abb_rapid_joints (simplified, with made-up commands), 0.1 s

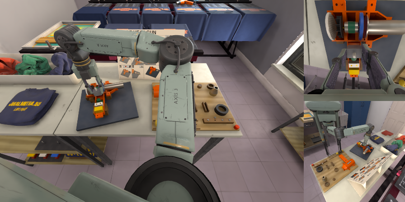R joints -7 109 -88 92 -71 91 64, 535 435 116, 0 0 -100, 58 -82 0, 36. Torso joints 610. Base. Head 20 50. Camera 228 26 535, 60 22 -77, 34 -94 0
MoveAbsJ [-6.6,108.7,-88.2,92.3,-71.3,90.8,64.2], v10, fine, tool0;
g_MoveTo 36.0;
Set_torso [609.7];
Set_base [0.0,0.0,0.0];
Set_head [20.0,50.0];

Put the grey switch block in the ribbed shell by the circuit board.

MoveAbsJ [-6.6,108.3,-88.7,92.6,-71.7,90.3,64.3], v30, fine, tool0;
g_MoveTo 32.3;
Set_base [-0.1,-0.1,0.0];
